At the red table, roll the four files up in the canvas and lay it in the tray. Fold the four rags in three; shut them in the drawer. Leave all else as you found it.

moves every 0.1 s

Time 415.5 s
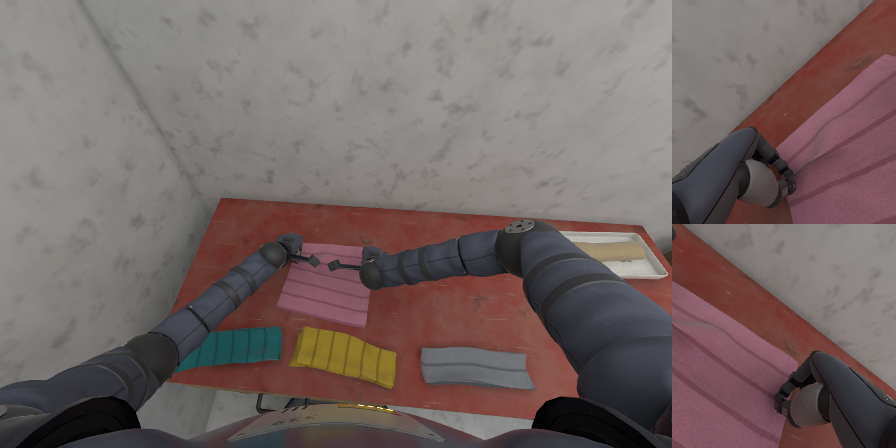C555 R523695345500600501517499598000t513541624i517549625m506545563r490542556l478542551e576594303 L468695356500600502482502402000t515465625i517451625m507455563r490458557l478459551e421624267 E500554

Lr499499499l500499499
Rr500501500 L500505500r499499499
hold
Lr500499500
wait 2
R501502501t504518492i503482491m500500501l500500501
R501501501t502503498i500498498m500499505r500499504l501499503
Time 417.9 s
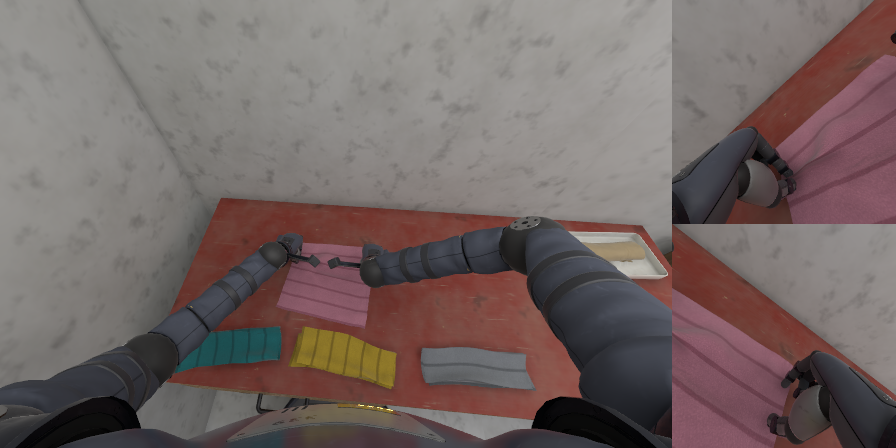C555 R523693345501600502517498598024t515520625i515573625m506544574r490541566l478540559e577592304 L468695356500600502482502402000t515465625i517451625m507455563r490457556l478458551e421624267 E500554

hold
hold
hold
R500504501
R500506501
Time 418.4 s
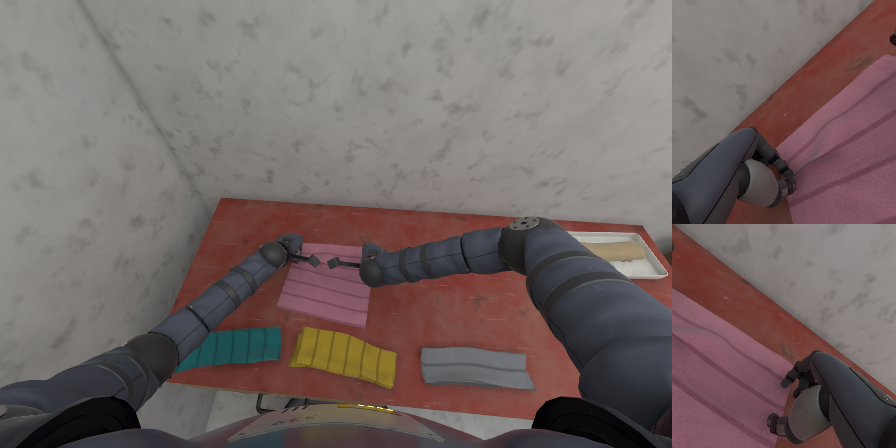C555 R523693345500600502517498598024t515520625i515573625m506544574r490541566l478540559e577593304 L468695356500600502482502402000t515465625i517451625m507455563r490457556l478458551e421624267 E500554

R500506501
R500505501
R500504500
hold
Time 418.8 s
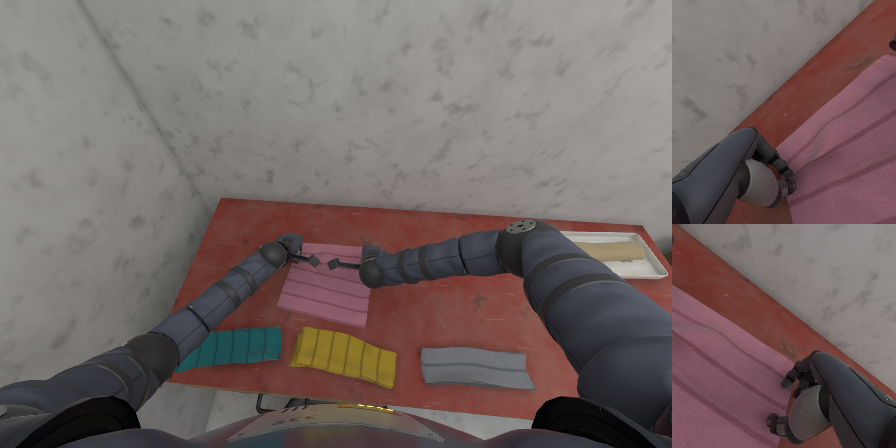C555 R523695345501600502517498598024t515520625i515573625m506544574r490541566l478540559e576594303 L468695356500600502482502402000t515465625i517451625m507455563r490457556l478458551e421624267 E500554

hold
hold
R500502501
R500503501
R500504500
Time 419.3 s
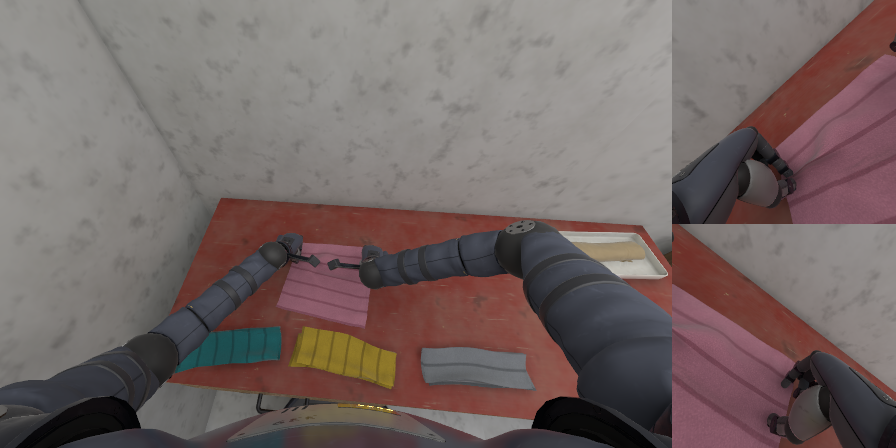C555 R523695345501600502517498598024t515520625i515573625m506544574r490541566l478540559e576594303 L468695356500600502482502402000t515465625i517451625m507455563r490457556l478458551e421624267 E500554

hold
R500504501
R500504501
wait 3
Rt501500500
Rt502501500
hold
hold
Rt501505500i500496500
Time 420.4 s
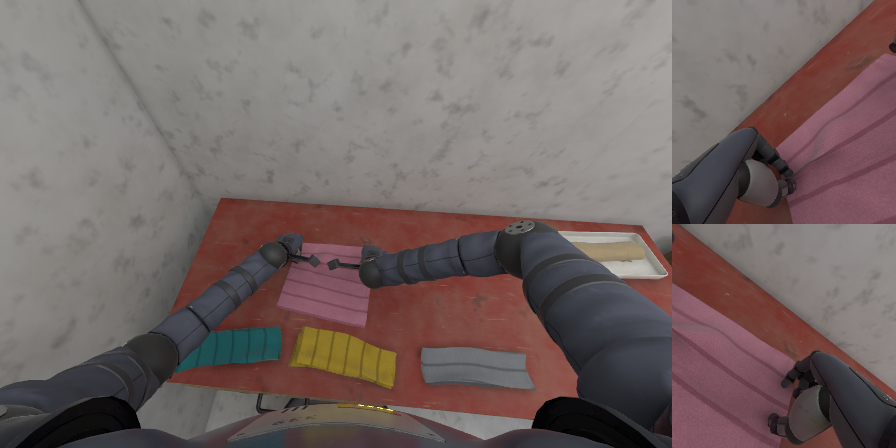C555 R523695346500600502517498598023t514520624i515573625m506544574r490541566l478540559e576594303 L468695356500600503482503402000t515465625i517451625m507455563r490457556l478458551e421624267 E500554

hold
R501505501i500496500
R501505501t501505500i500496500
R501504501i500496500
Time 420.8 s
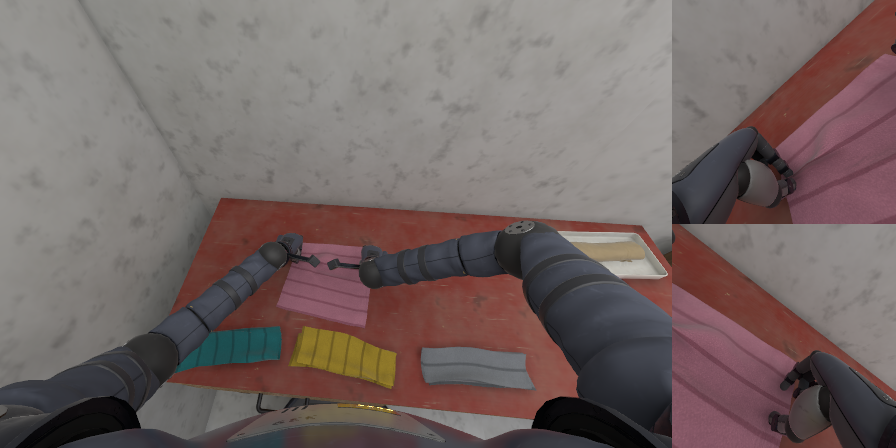C555 R522695346500600502517498598018t514523624i515568625m506544574r490541566l478540559e576594303 L468695356500600503482503402000t515465625i517451625m507455563r490457556l478458551e421624267 E500554

Rt501505500i500496500
Rt501505500i500496500
Rt500505500i500496500
Rt500506500i500496500
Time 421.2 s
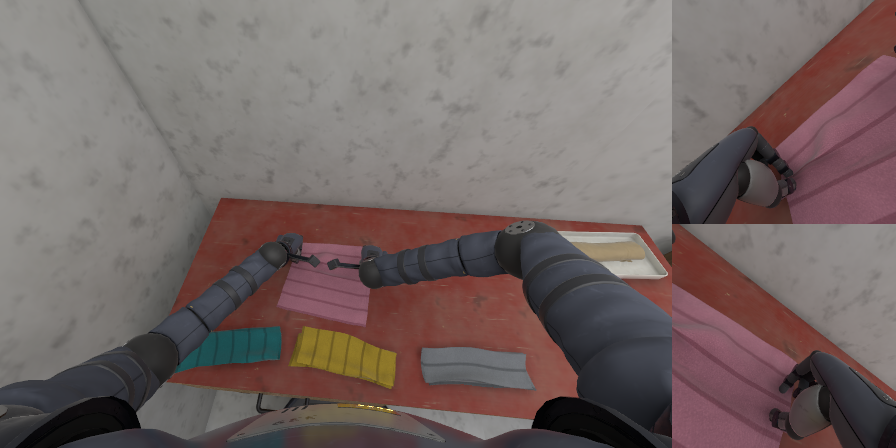C555 R522695346500600502517498598012t514527625i515564625m506544574r490541566l478540559e576594303 L468695356500600503482503402000t515465625i517451625m507455563r490457556l478458551e421624267 E500554

Rt500506500i500495500
Rt501506500i501495500
Rt501506499i501495500
Rt501507499i501495500
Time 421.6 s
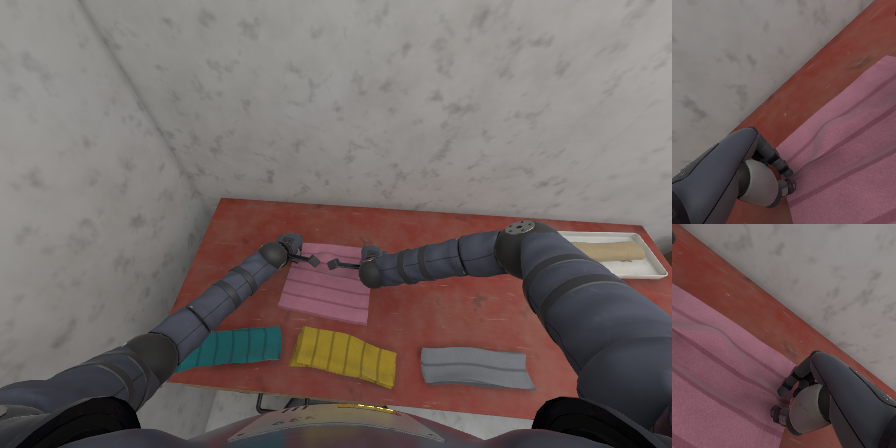C555 R522695346500600502517498598004t515532625i516558626m506544574r490541566l478540559e576594303 L468695356500600503482503402000t515465625i517451625m507455563r490457556l478458551e421624267 E500554

Ri500495500
Rt500505500i500495500
Rt500504500i500494500
Rt500504500i501494499
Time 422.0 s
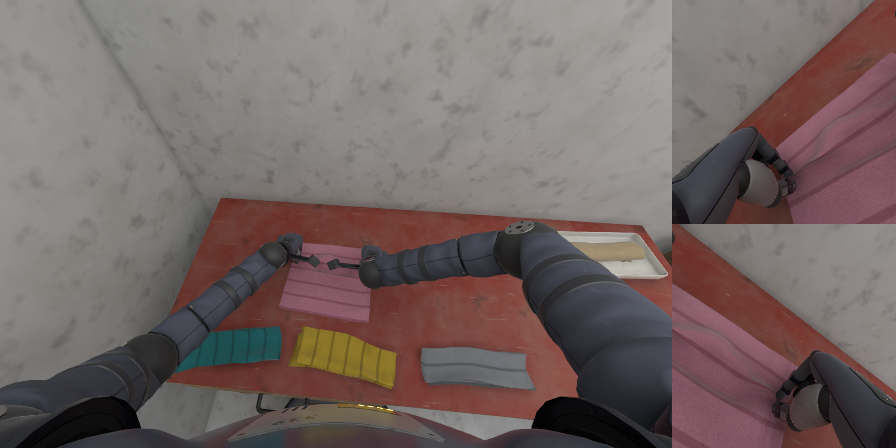C555 R522695346500600502517498598000t515536625i516553626m506544574r490541566l478540559e576594303 L468695356500600503482503402000t515465625i517451625m507455563r490457556l478458551e421624267 E500554

Rt500505500i501493498
Rt500506500
Rt501508498i501493498
Rt502519493i503483493m500500497r500500498l501500498
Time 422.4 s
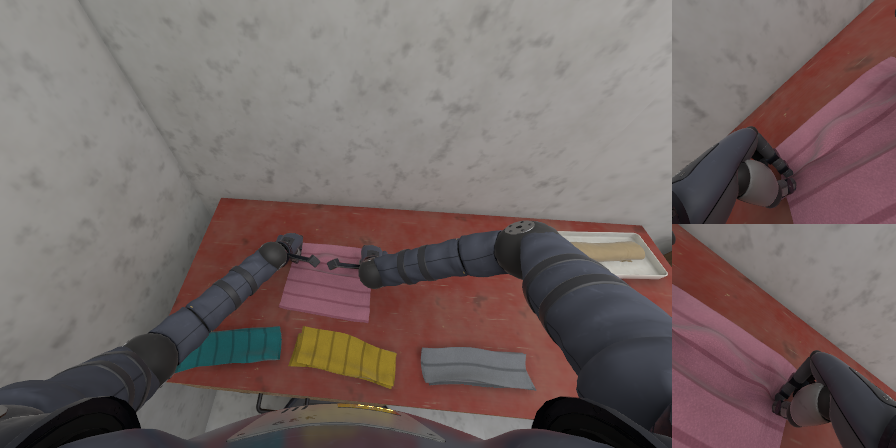C555 R522695346500600502517498598000t515538625i517548625m506544574r490541566l478540559e576594303 L468695356500600503482503402000t515465625i517451625m507455563r490457556l478458551e421624267 E500554

Rt503528488i505475487r500500497
Rt504528487i505475486m500500497l501500497
R502503501m500500497r500500497
Rm500500497r500500497l501500498
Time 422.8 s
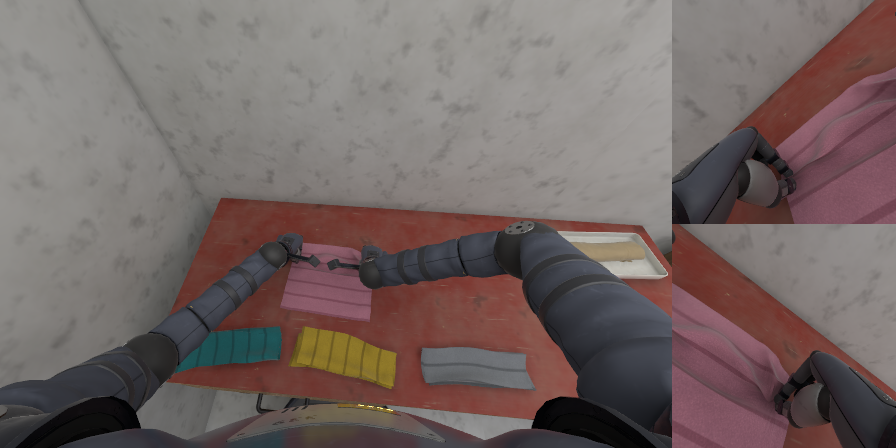C555 R523695345500600502517498598000t511540624i518546624m506544570r490541562l479540556e576594303 L468695356500600503482503402000t515465625i517451625m507455563r490457556l478458551e421624267 E500554

R501504501m500500497l501500498
Rm500500497r500500497l500500498
Rm500500497l500500498
Rm500500497r500501497l500500498
Rm500500497l500501498
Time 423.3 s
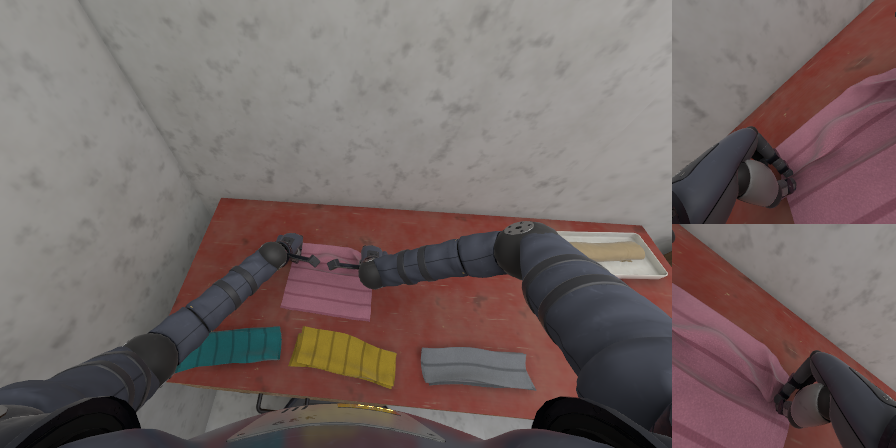C555 R522695346500600502517498598000t511540624i518546624m506544566r490541559l479540553e576594303 L468695356500600503482503402000t515465625i517451625m507455563r490457556l478458551e421624267 E500554

Rr500501498l500501498
Rm500501498
Rr499501499l500501499
hold
Rr500501499
Rr500501499
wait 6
R501501500 L499502499
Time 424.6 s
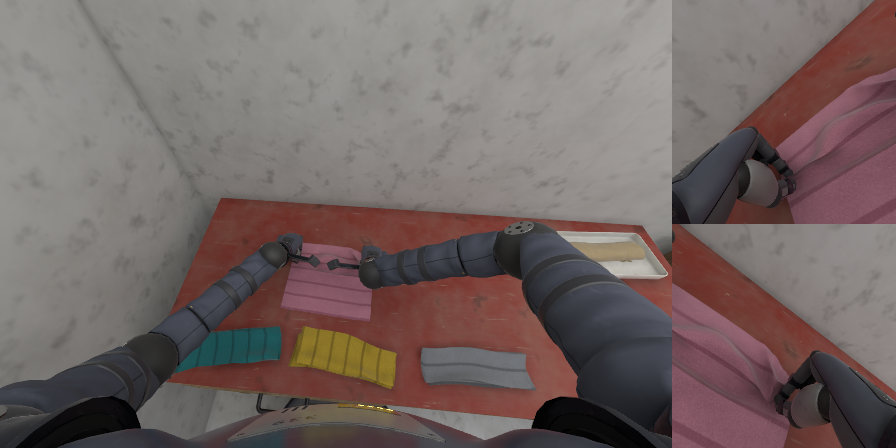C555 R522695346500600502517498598000t511540624i518546624m506545563r490543556l478542551e576594303 L468695356500600503482503402000t515465625i517451625m507455563r490457556l478458551e421624267 E500554

R501498499 L499499498
R501494499 L500494499
R500490499 L500491498
R500490498 L500490498
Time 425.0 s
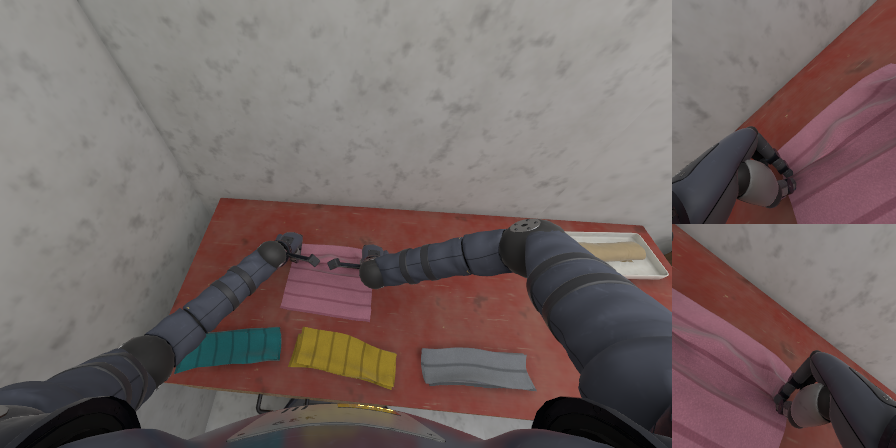C555 R523693345501600502518498598000t511540624i518546624m506545563r490543556l478542551e578593303 L468693354500600502482502402000t515465625i517451625m507455563r490457556l478458551e419624265 E500554

R499491498 L499490498
R500492499t507527489 L499492499
R500494499 L500495499
Rt505506499i500499500m500500503r500499502l501499502 L501497500
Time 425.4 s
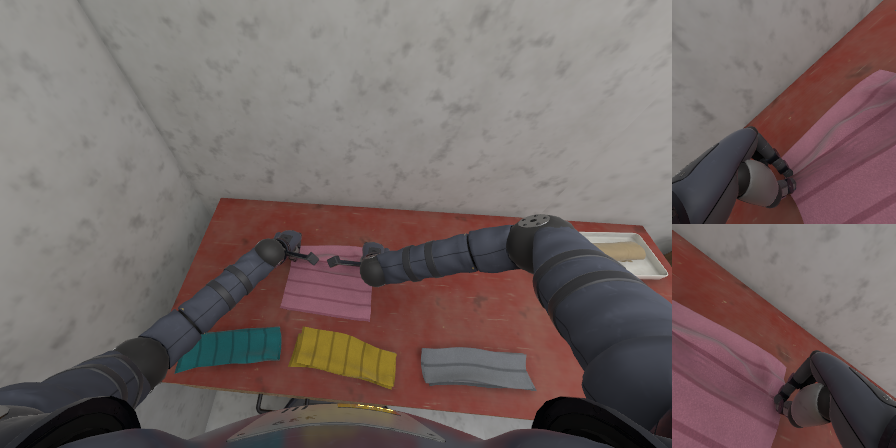C555 R523689344501600502517498598000t510541624i518545624m506545563r490543556l478542551e580591303 L468689354500600502482502402000t515465625i517451625m507455563r490457556l478458551e417624264 E500554

R500500499t505501500i499505501m500499506r500498505l501499504
Rt505504499i500501500m500499507r500498507l501498505
R500501500t505521492i503483492m500500499r500501500l500501500
Rt503516495i502486495
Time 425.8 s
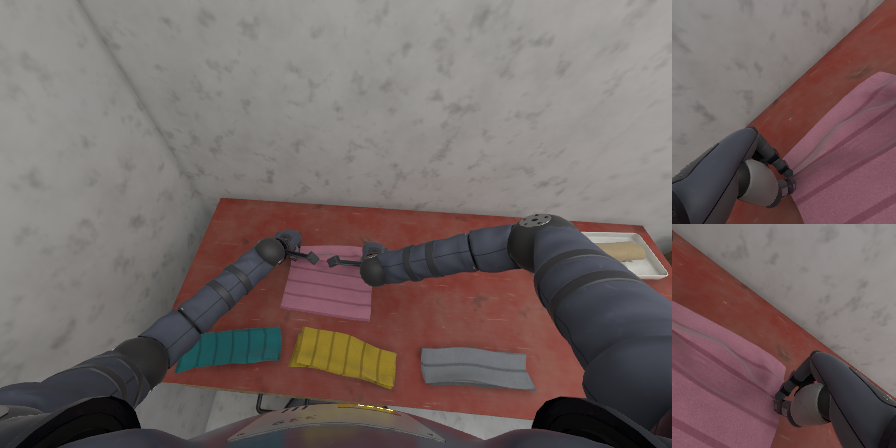C555 R523688344501600502517498598000t513540624i517550625m506544569r490541561l479540555e580591303 L468688354500600502482502402000t515465625i517451625m507455563r490457556l478458551e417624265 E500554

Rt503507497i501495498m500500498r500500498l500500498
Rt503492500i499510501m500499505r500498503l501498503
Rt503483500i499520501m500499508r500499503l500499503
Rt502485500i498522502m500500506r500500503l500499502
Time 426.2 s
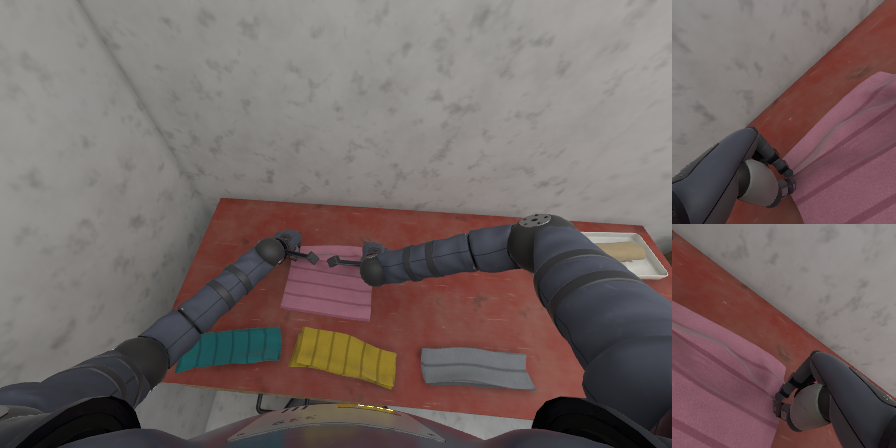C555 R523688344501600502517498598000t514534624i516555627m506543570r490541561l479539556e580591303 L468688354500600502482502402000t515465625i517451625m507455563r490457556l478458551e417624265 E500554

Ri499516499m500500504r500500502l500500502
Ri499507499r500500502
Rr500500502
Rr500500502l500500502
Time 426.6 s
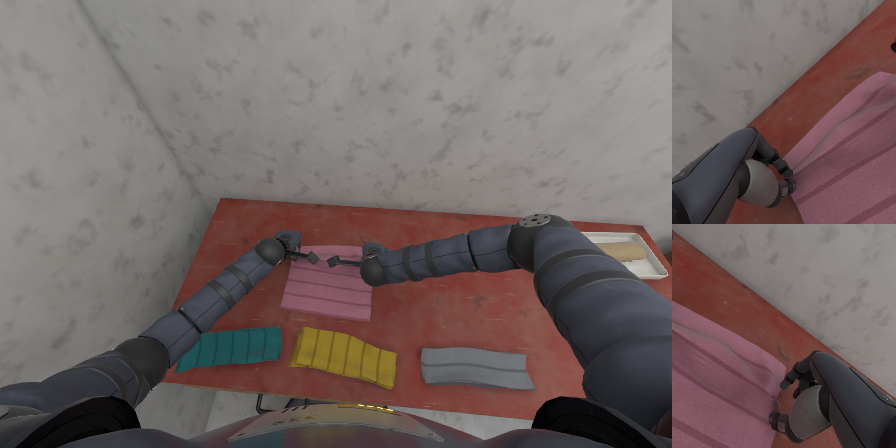C555 R523688344501600502517498598019t514523624i515571626m506543574r490541564l478539558e580591303 L468688354500600502482502402000t515465625i517451625m507455563r490457556l478458551e417624265 E500554

Rr500500502
hold
Rt501501500l501500501
hold
Rr500499501
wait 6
R499503502t500499500i500501500
R498506505
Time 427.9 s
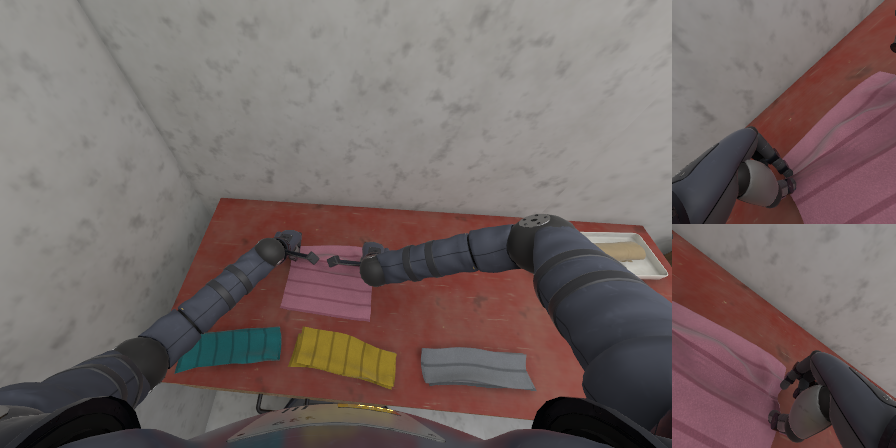C555 R523689344501600502518498598018t515524624i515571626m506543574r490540566l479539560e579591303 L468688354500600502482502402000t515465625i517451625m507455563r490457556l478458551e417624265 E500554

R498509505
R499511503501500500500e492504500
R500512501
R500510501
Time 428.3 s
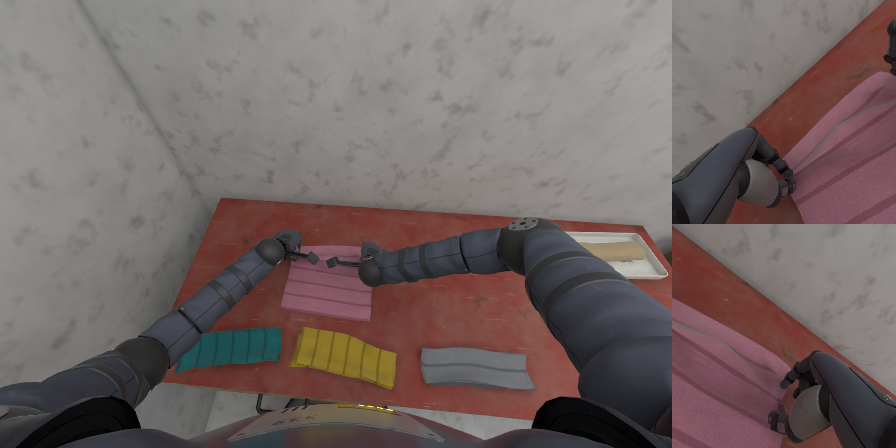C555 R522693346501600503517497598019t515523624i515572626m506543574r490540567l479539560e576593303 L468689354500600502482502402000t515465625i517451625m507455563r490457556l478458551e418624265 E500554

R500506500
hold
R500501500
hold
Ri500499500
R500502500
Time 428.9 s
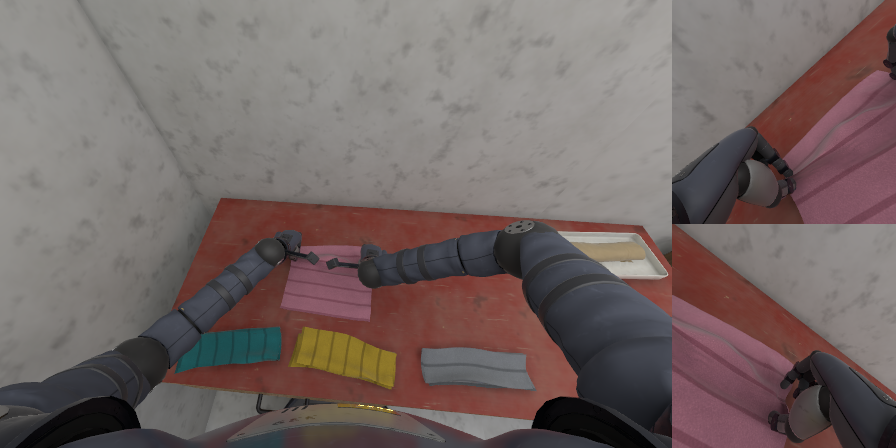C555 R522695346501600503517497598019t515523624i515571626m506543574r490540567l479539560e576594303 L468689354500600502482502402000t515465625i517451625m507455563r490457556l478458551e417624265 E500554

hold
R500502500
hold
R500502500
hold
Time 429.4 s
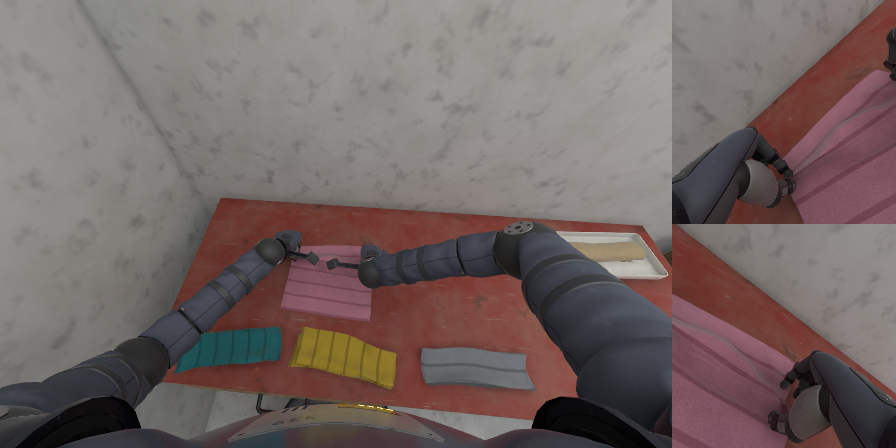C555 R522695346501600503517497598019t515523624i515571626m506543574r490540567l479539560e575594302 L468689354500600502482502402000t515465625i517451625m507455563r490457556l478458551e417624265 E500554

hold
hold
Rt500503500i500496500
R500502500t500505500i500494500
Ri500494500
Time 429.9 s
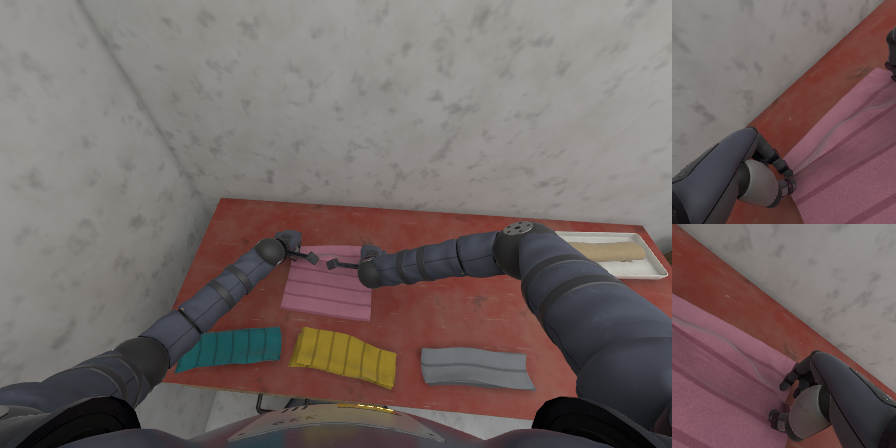C555 R522695346500600503517497598014t515526624i515567626m506543574r490540567l479539560e575594302 L468688354500600502482502402000t515465625i517451625m507455563r490457556l478458551e417624265 E500554

Rt500504500i500494500
R500503500t500504500i500494500
Rt500504500i500493500
Rt500505500i501493500
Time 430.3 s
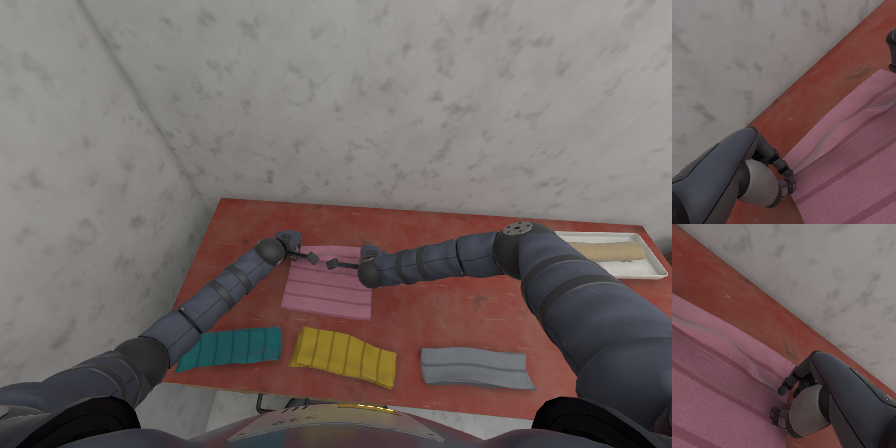C555 R522695346500600503517497598007t515529625i515560626m506543574r490540567l479539560e575595303 L468688354500600502482502402000t515465625i517451625m507455563r490457556l478458551e418624265 E500554

R501502500t500505500i501493500
Rt500505500i501493500
Rt500505500i501493499
Rt500506500i501492498
